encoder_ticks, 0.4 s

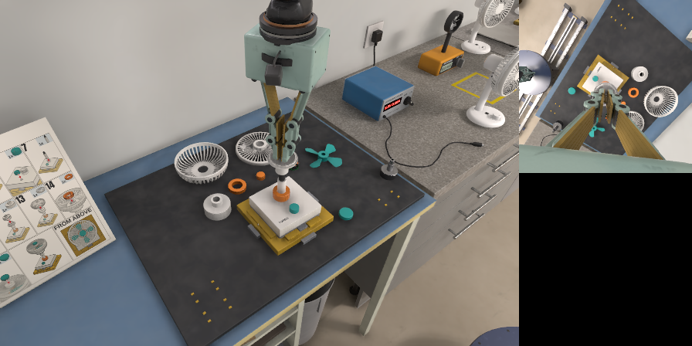R joints 56 35 89 0 56 96, 493 -682 210, 0 0 -100, 48 -88 0, 6. Torso joints 53. Camera 850 -235 689, -40 -60 -69, -82 57 -2
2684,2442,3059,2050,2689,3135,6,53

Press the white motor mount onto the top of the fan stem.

2684,2446,3068,2050,2675,3135,0,53
